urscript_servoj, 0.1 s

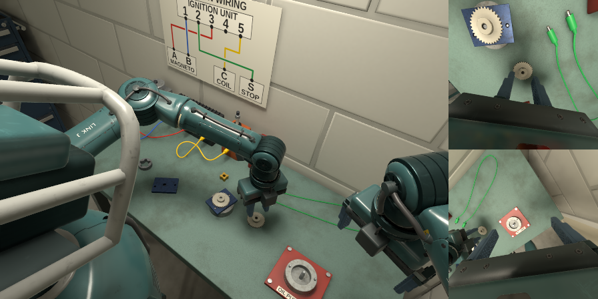R joints 151 67 -121 115 -69 101 -112, 372 -331 236, 16 -7 -98, -42 -91 0, 110. L joints 105 -3 -105 77 108 -78 135, 439 -91 55, 1 0 -100, 85 -52 1, 36. Torso joints 326. Base. Camera 56 -249 665, 58 42 -70, 61 -80 3
servoj([2.6384, 1.1759, -2.1187, 2.0102, -1.2099, 1.7603, -1.9494]) # right
rq_move(0) # right
servoj([1.8313, -0.0579, -1.8301, 1.3420, 1.8821, -1.3700, 2.3557]) # left
rq_move(172) # left
set_torso([0.326])
set_base([0.000, 0.000, 0.0000])

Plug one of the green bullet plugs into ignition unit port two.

servoj([2.6379, 1.1750, -2.1187, 2.0094, -1.2097, 1.7600, -1.9495]) # right
servoj([1.8782, -0.0625, -1.8018, 1.2612, 1.9005, -1.4612, 2.3109]) # left
set_base([0.000, 0.000, -0.0002])
